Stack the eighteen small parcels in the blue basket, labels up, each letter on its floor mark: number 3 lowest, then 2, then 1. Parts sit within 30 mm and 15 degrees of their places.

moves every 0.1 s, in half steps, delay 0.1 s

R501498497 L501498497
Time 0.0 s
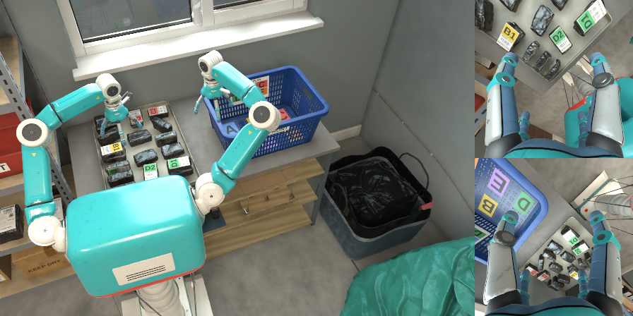C548 R473763558500600500405500470126t500427623i572500623m500572623r428500623e521727506 L385772537501600500595499531126t500573623i573500623m500427623r427500623e332731490

R491496500 L497496499500492500500
R478494505500498500500e486498516 L493494504500482500500
R449492511500496500500e466492527 L484492508500462500500
R423494517500496500500 L477492512500440500500
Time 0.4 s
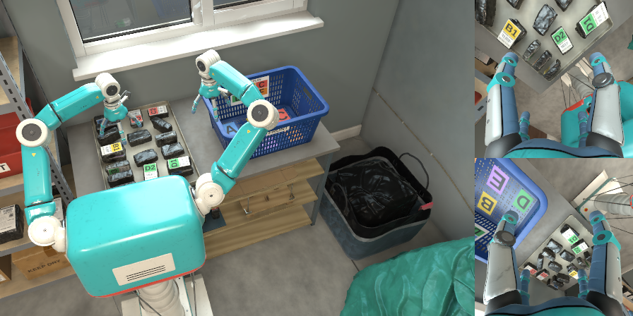C548 R468763560500600500405500468126t500427623i572500623m500572623r428500623e517726509 L384771539501600500589500545126t500573623i573500623m500427623r427500623e331731490

R399500523500494500500 L472490515500422500500
R386506528501492502500 L468490517500414500500
R383516527501492502500 L466492518501410502500
R383526527502492499500 L465496518501408502500
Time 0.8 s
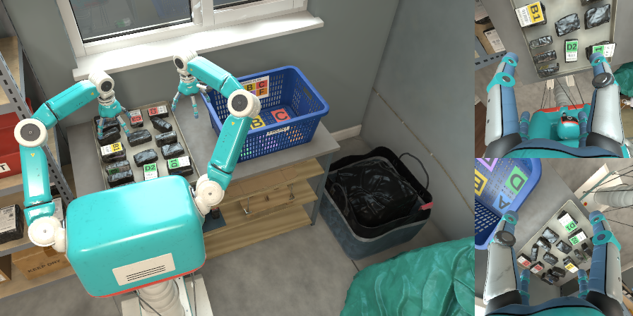C548 R444765566500600500407500463126t500427623i572500623m500572623r428500623e498722518 L377770542500600500546500589126t500573623i573500623m500427623r427500623e330729488

R391532525502492499500 L465496518500408500500
R403536521501494502500 L467498519500408500500e501492493
R425532516501496502500 L469500518500410500500e503490494
R454522511501496502500 L468500517501410502500
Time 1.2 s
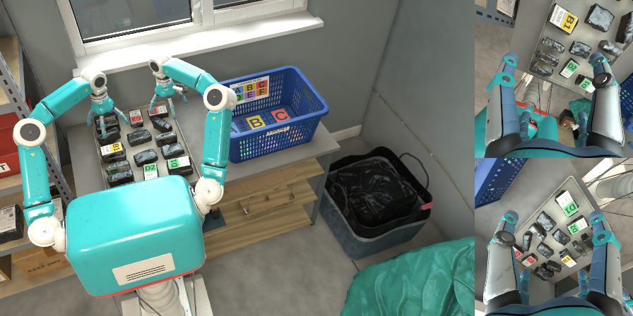C548 R423773571500600500409500459126t500427623i572500623m500572623r428500623e480724526 L369770547501600500478500598126t500573623i573500623m500427623r427500623e330727487

R475510504 L466500518501408502500
L466502518500408500500
L468506517500408500500
L466508518501408502500
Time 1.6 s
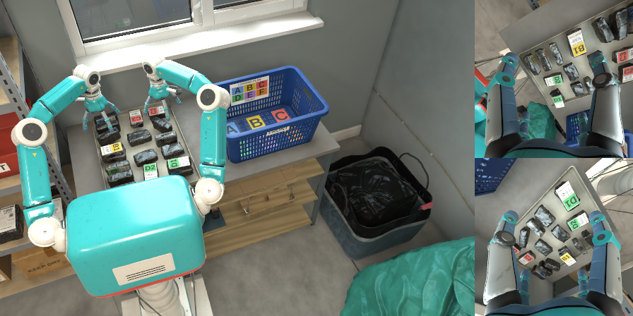C548 R420775571500600500409500458126t500427623i572500623m500572623r428500623e477725527 L361772551501600500421500561126t500573623i573500623m500427623r427500623e330727486

L468508517501414502500
L470510516500420500500
L477510512500434500500
L484506508500456500500
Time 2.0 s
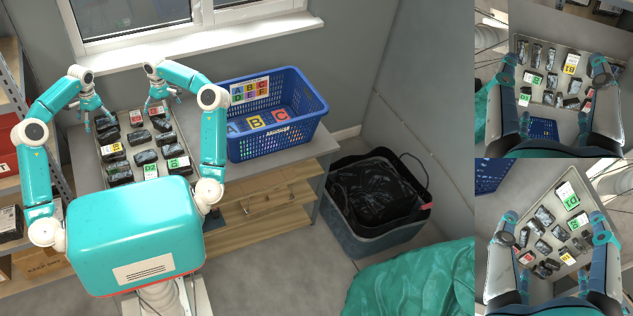C548 R420775571500600500409500458126t500427623i572500623m500572623r428500623e478725527 L355774555500600500400500506126t500573623i573500623m500427623r427500623e330728487

L493502504500476500500
hold
hold
hold
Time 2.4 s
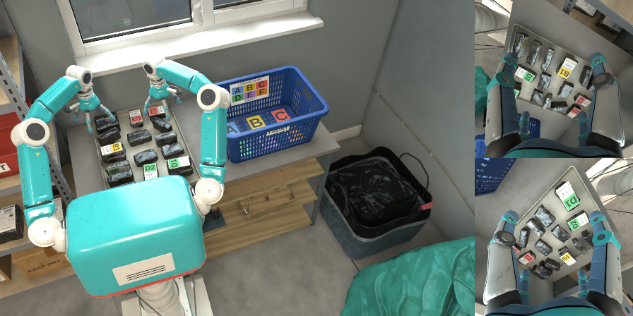C548 R420775571500600500409500458126t500427623i572500623m500572623r428500623e478725527 L354775556500600500400500495126t500573623i573500623m500427623r427500623e330729488

hold
L501494497
R501496497 L500492496
R501494497
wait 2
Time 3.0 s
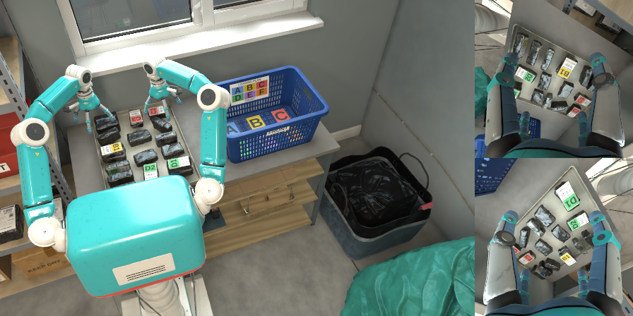C548 R420774571500600500409500458126t500427623i572500623m500572623r428500623e478725527 L354774556500600500400500496126t500573623i573500623m500427623r427500623e330728487

hold
B497500497
B490500488
B479500474
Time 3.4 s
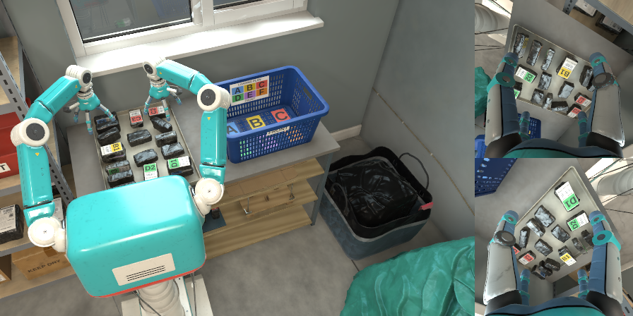C548 R421775570500600500409500459126t500427623i572500623m500572623r428500623e479725524 L355775555500600500400500497126t500573623i573500623m500427623r427500623e331728486

R505494493 L507494492 B468500460
B458500447
R504496495 L504496498 B450500435
R503498496 B444499425
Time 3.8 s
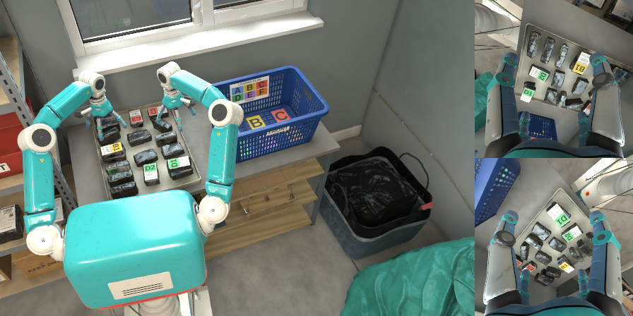C548 R441774550500600500404500471126t500427623i572500623m500572623r428500623e492725498 L373774543500600500400500509126t500573623i573500623m500427623r427500623e341728479

B441499415
L501496497 B439498406
R502496499 B439498402
R502498499 B441496403
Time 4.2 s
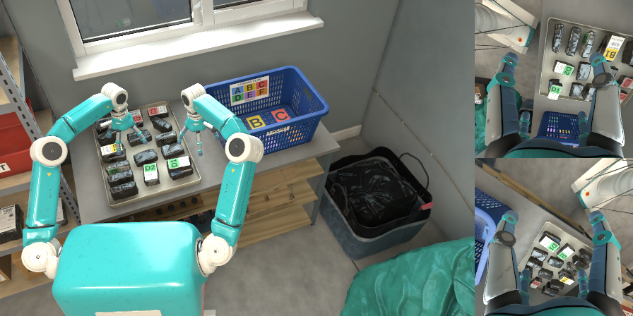C548 R466774516500600500401500489126t500427623i572500623m500572623r428500623e506725456 L398774522500600500404500528126t500573623i573500623m500427623r427500623e354729465

B447495407
B454493415
B463492424
L499500503 B474491436
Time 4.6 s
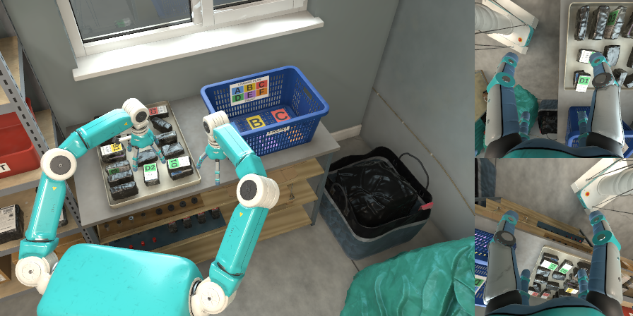C548 R482774485500600501400500506126t500427623i572500623m500572623r428500623e512725419 L417774503500600500410500543126t500573623i573500623m500427623r427500623e364729454

R497498504 B485489449
L497500504
R500500504 L499500503
hold
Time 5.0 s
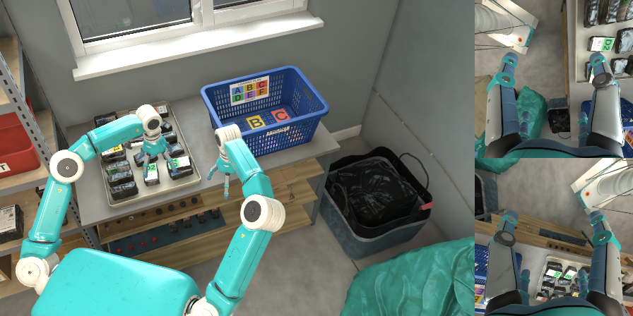C548 R491774476500600500401499515126t500427623i572500623m500572623r428500623e515725407 L427774499500600500414500551126t500573623i573500623m500427623r427500623e370728455

R493496499 L493498499
L495494494
hold
hold
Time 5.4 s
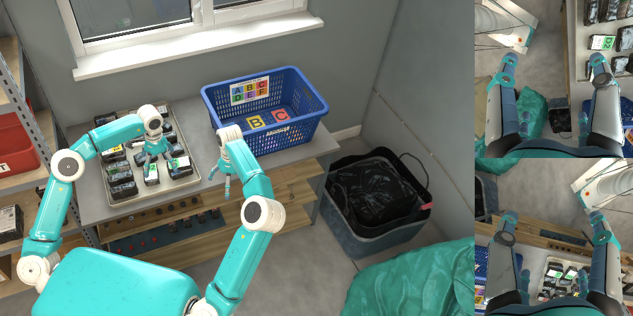C548 R491774476500600500401500515126t500427623i572500623m500572623r428500623e515725407 L427774499500600500414500551126t500573623i573500623m500427623r427500623e369728455

hold
hold
hold
B501500499
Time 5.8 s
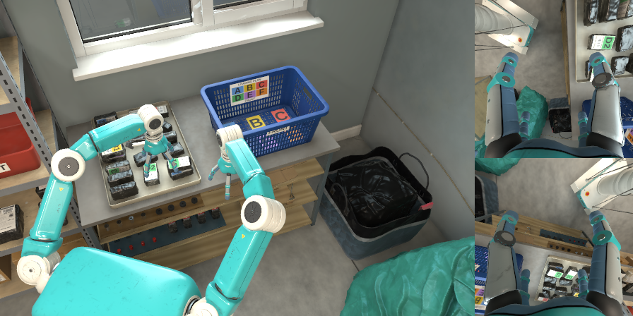C548 R491774476500600500401500515126t500427623i572500623m500572623r428500623e515725407 L427774499500600500414500551126t500573623i573500623m500427623r427500623e369728455

B505500492
B512500479
B518499469
B524498464
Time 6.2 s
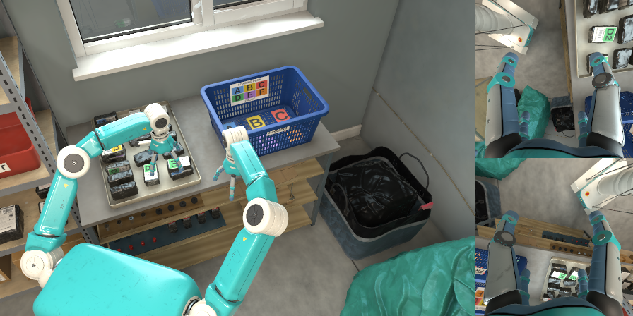C548 R499774473500600500402500522126t500427623i572500623m500572623r428500623e518725403 L437774501500600500418500557126t500573623i573500623m500427623r427500623e377728462

R502498499 L501498502 B530497457
B535495454
L504500500 B539493451
B541491448
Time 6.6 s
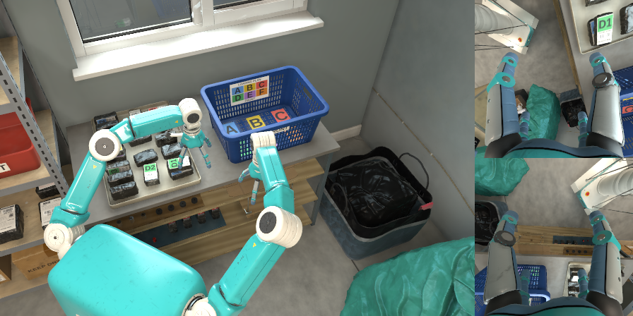C548 R522774468500600500409500541126t500427623i572500623m500572623r428500623e527725395 L467774508500600500431500573126t500573623i573500623m500427623r427500623e400728481

B541490447
B540487448
B539485452
B537483457
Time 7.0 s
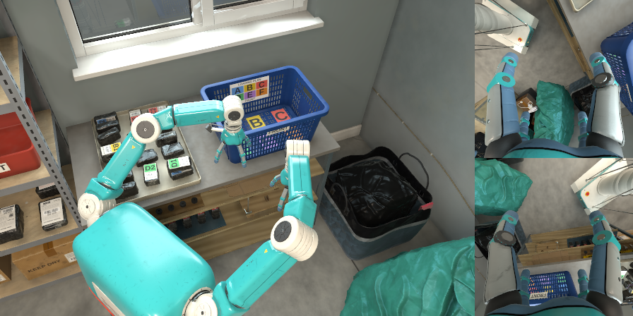C548 R547774458500600500420500560126t500427623i572500623m500572623r428500623e535725387 L502774509500600500449500586126t500573623i573500623m500427623r427500623e431728498

B532481464
B527479473
B521478485
R497496499 B513476496
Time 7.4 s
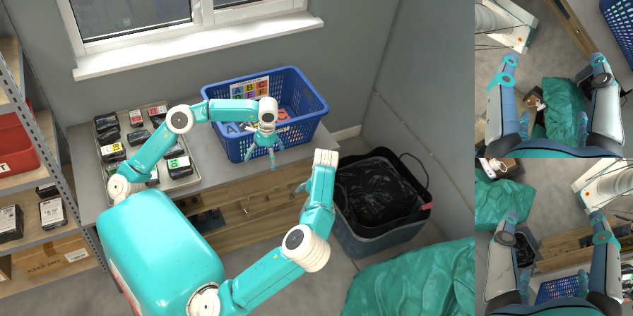C548 R564774450500600500430500572126t500427623i572500623m500572623r428500623e541725380 L527775507500600500463500593126t500573623i573500623m500427623r427500623e455728507

L495496498 B506475508
L492494497
R494496501
hold
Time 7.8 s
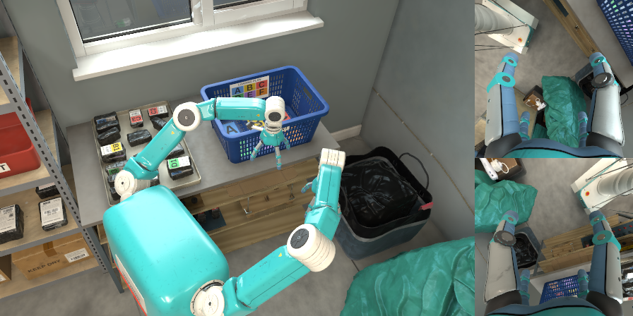C548 R565774454500600500429500570126t500427623i572500623m500572623r428500623e543725384 L527774510500600500461500592126t500573623i573500623m500427623r427500623e455728509

hold
R502496495
hold
hold
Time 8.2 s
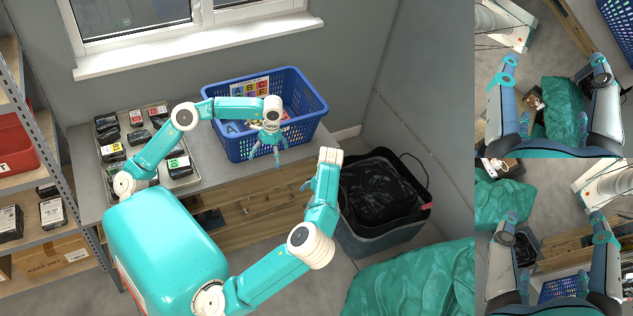C548 R565774453500600500429500570126t500427623i572500623m500572623r428500623e543725384 L527774510500600500461500592126t500573623i573500623m500427623r427500623e455728509

hold
hold
hold
B502500500
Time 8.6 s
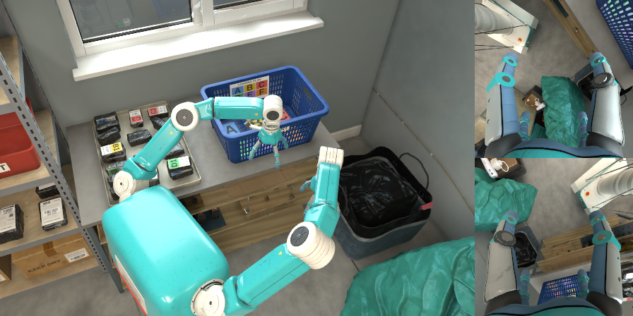C548 R565774453500600500429500571126t500427623i572500623m500572623r428500623e543725384 L527774510500600500461500592126t500573623i573500623m500427623r427500623e455728509

B509500500
B517500498
B526500502
B536500516
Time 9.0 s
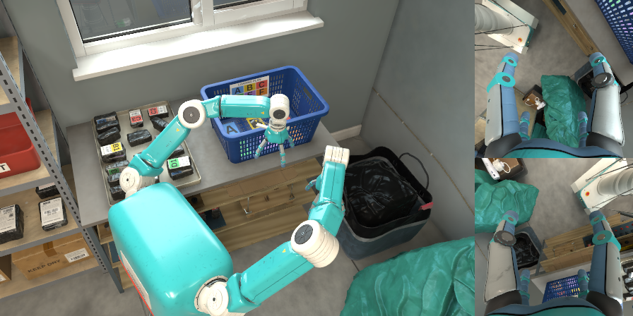C548 R573774455500600501431500572126t500427623i572500623m500572623r428500623e549725387 L536774512500600500463500593126t500573623i573500623m500427623r427500623e464728514

B545500518
B552501518
B558502517
B564503515
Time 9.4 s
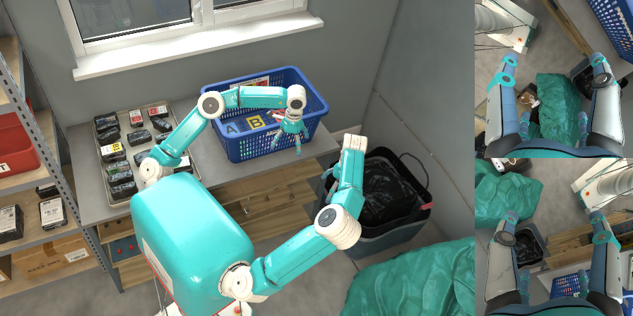C548 R590774471500600501429500571126t500427623i572500623m500572623r428500623e568725402 L552774528500600500462500592126t500573623i573500623m500427623r427500623e480728527

B567504513
B567504510
B566504505
B564504501
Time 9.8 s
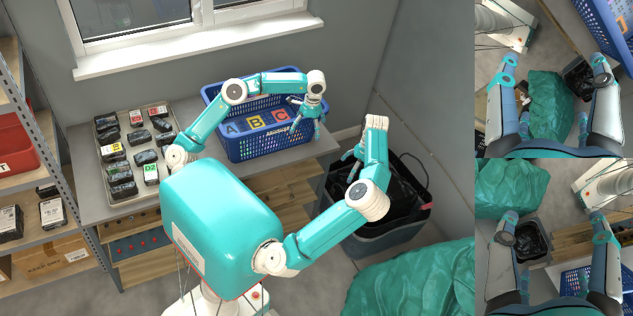C548 R612774494500600500427500568126t500427623i572500623m500572623r428500623e592725423 L572774549500600500458500591126t500573623i573500623m500427623r427500623e500728546

B560504498
B554504496
B547504494
B538504492
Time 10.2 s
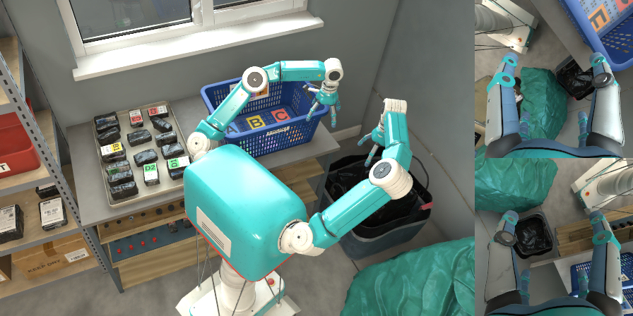C548 R629774512500600500426500567126t500427623i572500623m500572623r428500623e611725441 L589775566500600500457500590126t500573623i573500623m500427623r427500623e516728561

B528504490
B519504487
hold
hold
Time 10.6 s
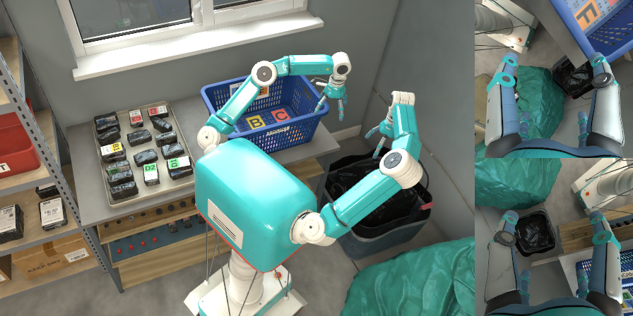C548 R636774516500600500426500568126t500427623i572500623m500572623r428500623e617725445 L596775571500600500458500591126t500573623i573500623m500427623r427500623e524728567

hold
hold
hold
hold
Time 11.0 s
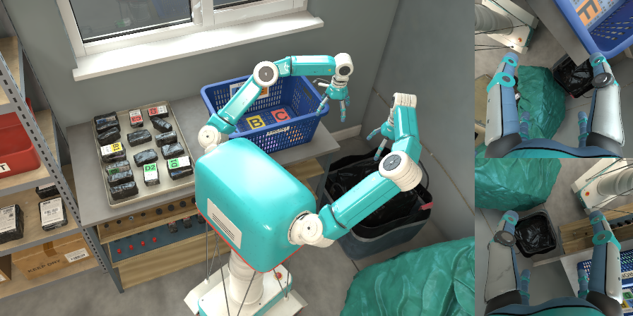C548 R636774515500600500427500568126t500427623i572500623m500572623r428500623e617725444 L597775570500600500458500591126t500573623i573500623m500427623r427500623e524728566

hold
hold
hold
hold
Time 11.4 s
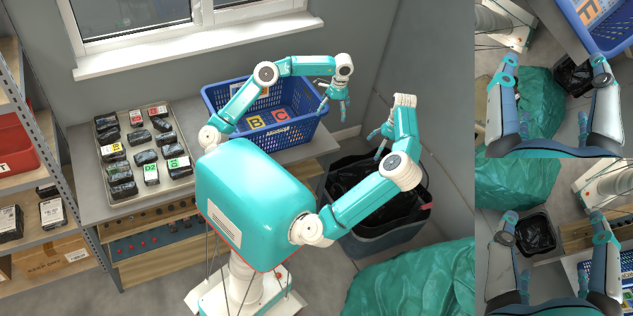C548 R636774515500600500427500568126t500427623i572500623m500572623r428500623e617725444 L597774570500600500458500591126t500573623i573500623m500427623r427500623e524728566

L481498503500506500500t500497500i497500500m500503500r504500500 B500500500
L460498510500512500500t500495500i495500500m500505500r505500500
L431500518500520500500t500495500i495500500m500505500r505500500
L406504527499528503500t500496500i496500500m500504500r504500500
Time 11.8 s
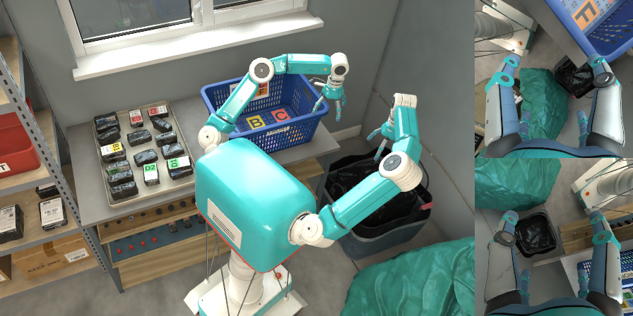C548 R636774515500600500427500568126t500427623i572500623m500572623r428500623e617725444 L588775572500600500466500594123t500568623i568500623m500432623r432500623e516725572

L387508534499534503500t500497501i494500502m500506502r506500502
L376510535497538504500t500499500i499500500m500501500r501500500
L372510535497540504500t500497501i493500501m500507501r507500501
L373510537497540504500t500500499i501500499m500499499r498500499
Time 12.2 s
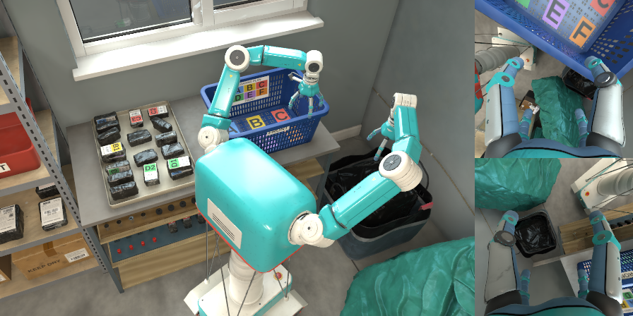C548 R636774515500600500427500568126t500427623i572500623m500572623r428500623e617725444 L563778580498600499494501600116t500565624i564500624m500436624r436500624e491723585

L374510536497540504500t500496501i494500501m500506501r506500501e383518536
L374512536497538504500t500501499i504500499m500496499r496500499e384526529
L374512534497538504500i503500499m500497499
L373510537497538504500
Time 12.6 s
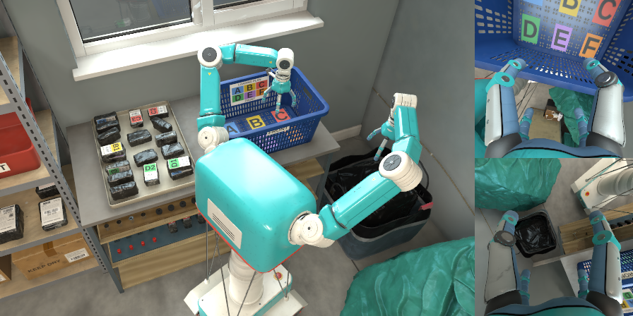C548 R636774515500600500427500568126t500427623i572500623m500572623r428500623e617725444 L535781588496600498523503597115t500564623i564500624m500436624r436500624e465729592

L374510536497538504500
L374510536497540504500
L374510536497540504500
L381510535497536504500
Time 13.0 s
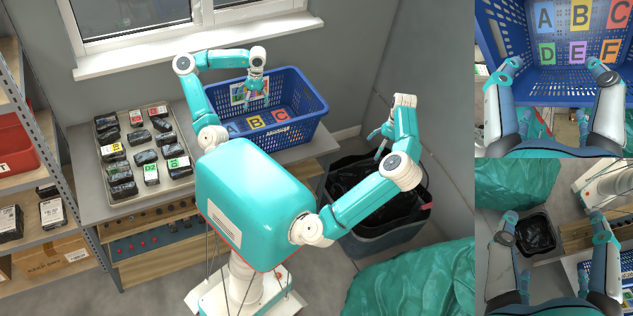C548 R636774515500600500427500568126t500427623i572500623m500572623r428500623e617725444 L508784597493600497551506586117t500565623i565500623m500435623r434500623e440745594

L410508527497526504500
L443504516497518504500
L461502511499514503500
L461502511498512501500
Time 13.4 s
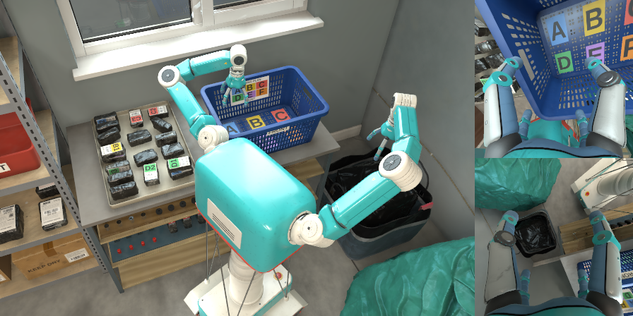C548 R636774515500600500427500568126t500427623i572500623m500572623r428500623e617725444 L493785601491600497564508576117t500565623i566500623m500435623r434500623e429755591

L458502511498512501500
L458502511498512501500
L458502511498514501500e471512479
L455502512498514501500e466500470
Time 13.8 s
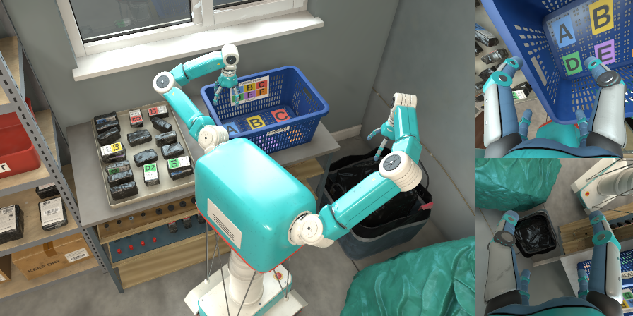C548 R636774515500600500427500568126t500427623i572500623m500572623r428500623e617725444 L484786604491600496571509570117t500565623i566500623m500435623r434500623e424760588

L448502513499514503500e466496466
L450502512498514501500e470502468
L453502513498514501500e474504471
L436506520498520501500e465504459
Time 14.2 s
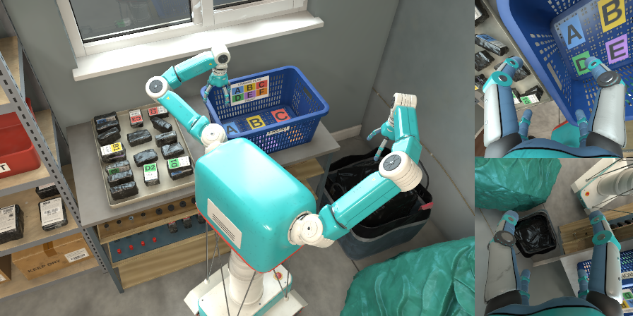C548 R636774515500600500427500568126t500427623i572500623m500572623r428500623e617725444 L473787607490599496578510562117t500565623i566500623m500435623r434500623e417760581

L404510528496530502500e455502440
L380512533495536503500e452496426
L374514534494540501500e463482425
L379520536494540501500e476464427
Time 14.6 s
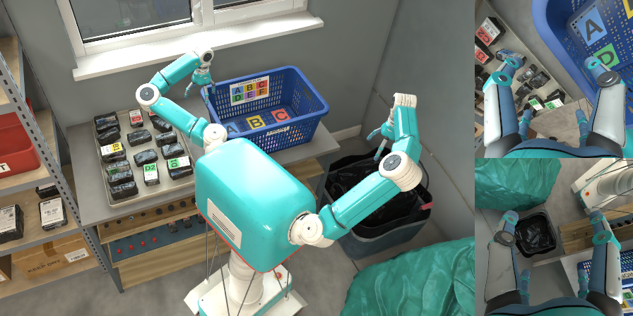C548 R636774515500600500427500568126t500427623i572500623m500572623r428500623e617725444 L449790614488599495591513540117t500565623i566500623m500434623r434500623e408759567

L381528535495540503500e488458438
L382538534495538503500e494474458
L387548534494536501500e493498479
L389556533494536501500e494510492
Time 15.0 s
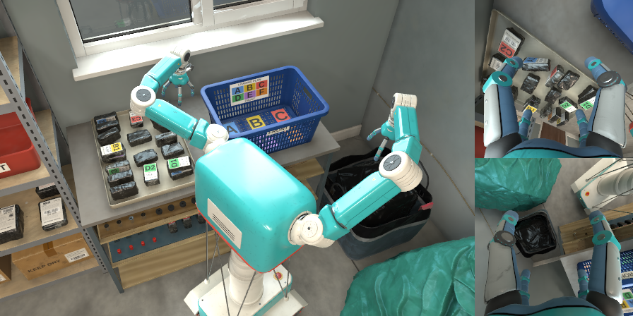C548 R636774515500600500427500568126t500427623i572500623m500572623r428500623e617725444 L423799622485599495598515513117t500565623i566500623m500434623r434500623e405754557

L389560533494536501500e495516503
L391560532494536501500
L391562534494536501500
L391562534494536501500
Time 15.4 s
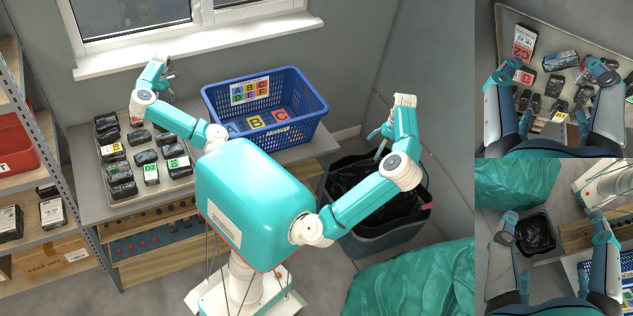C548 R636774515500600500427500568126t500427623i572500623m500572623r428500623e617725444 L399813629483598494598516486117t500565623i566500623m500434623r434500623e405757560

L393562533496536500500
L397560531496534500500e513534552
L403556530494530501500e521544561
L423544525496526500500e524538560
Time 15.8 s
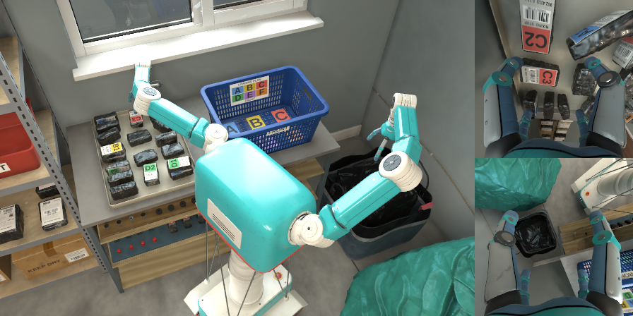C548 R636774515500600500427500568126t500427623i572500623m500572623r428500623e617725444 L376826636482598493591515462117t500565623i566500623m500434623r434500623e409764571

L447528519498518501500e523530549
L469514509498510501500
L488504504
hold
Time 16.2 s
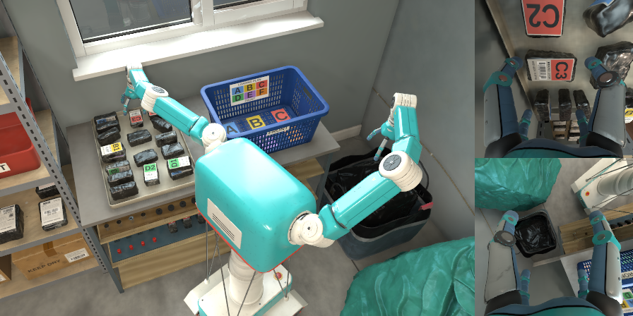C548 R636774515500600500427500568126t500427623i572500623m500572623r428500623e617725444 L368831638481598493588514454117t500565623i566500623m500434623r434500623e413768579

hold
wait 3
L500500500
hold
hold
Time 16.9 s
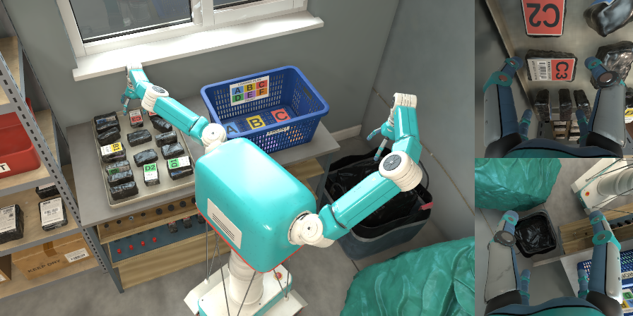C548 R636774515500600500427500568126t500427623i572500623m500572623r428500623e617725444 L368831638480598493588514454117t500565623i566500623m500434623r434500623e413768579

hold
L500512500500502500500
L498526501500504500500
L494534501501506502500e492538493
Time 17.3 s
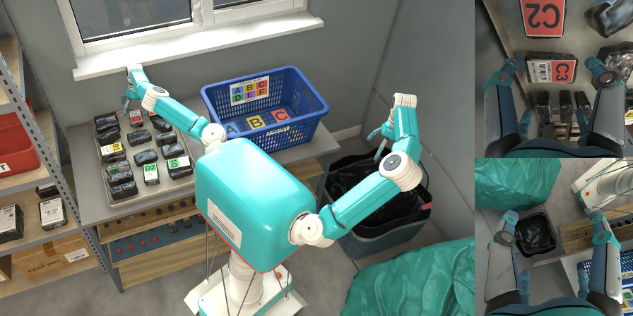C548 R636774515500600500427500568126t500427623i572500623m500572623r428500623e617725444 L368834639480598494587514453117t500565623i566500623m500434623r434500623e413770579

L494540501501506502500e489560492
Re501502502 L496546500502506499500e496560497
L496546502e506554503
L496548502500504500500e513552507
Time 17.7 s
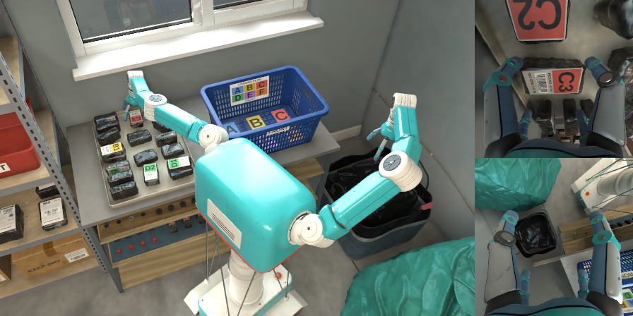C548 R636774515500600500427500568126t500427623i572500623m500572623r428500623e617725444 L367844639480598495585515449117t500565623i566500623m500434623r434500623e412782578

L498542501e514540509
L499528498e507524505
L500510500e504512500
hold
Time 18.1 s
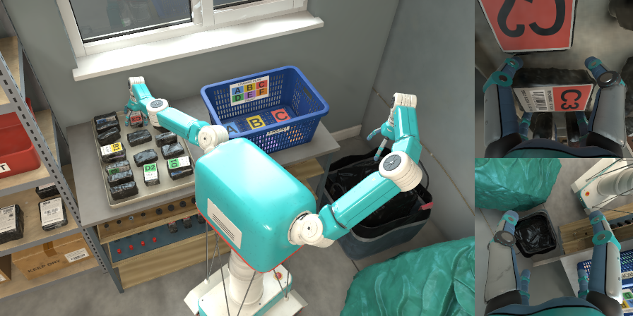C548 R636774515500600500427500568126t500427623i572500623m500572623r428500623e617725444 L367851639480598495584515448118t500565623i566500623m500434623r434500623e414788580

hold
L500500500t500498500i498500500m500502500r501500500
Lt500488500i490500500m500510500r510500500
Lt500487500i488500500m500512500r512500500
